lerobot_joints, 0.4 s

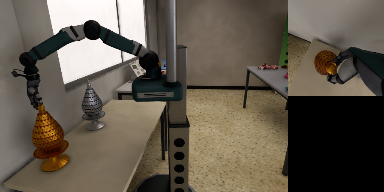R joints -17 52 64 64 49, 638 213 369, -51 32 -80, 67 -43 -60, 44, tips 15 17 125, 24 76 125, 7 76 125. Torso joints 783. Base. Camera -9 1052 677, 10 -94 -31, -99 -8 -6
{"j1.pos": -16.9, "j2.pos": 52.0, "j3.pos": 63.9, "j4.pos": 64.2, "j5.pos": 49.3, "grip.pos": 46, "thumb_x.pos": 15.2, "thumb_y.pos": 17.3, "thumb_z.pos": 124.6, "index_x.pos": 23.5, "index_y.pos": 76.2, "index_z.pos": 125.3, "middle_x.pos": 6.6, "middle_y.pos": 75.9, "middle_z.pos": 124.9, "t1.pos": 782.8, "forward.pos": 0.0, "left.pos": 0.0, "turn_left.pos": 0.0}

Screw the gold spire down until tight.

{"j1.pos": -19.4, "j2.pos": 57.9, "j3.pos": 52.8, "j4.pos": 69.4, "j5.pos": -1.5, "grip.pos": 45, "thumb_x.pos": 15.4, "thumb_y.pos": 17.4, "thumb_z.pos": 124.6, "index_x.pos": 23.5, "index_y.pos": 76.3, "index_z.pos": 125.3, "middle_x.pos": 6.5, "middle_y.pos": 75.1, "middle_z.pos": 124.8, "t1.pos": 782.8, "forward.pos": 0.0, "left.pos": 0.0, "turn_left.pos": 0.0}
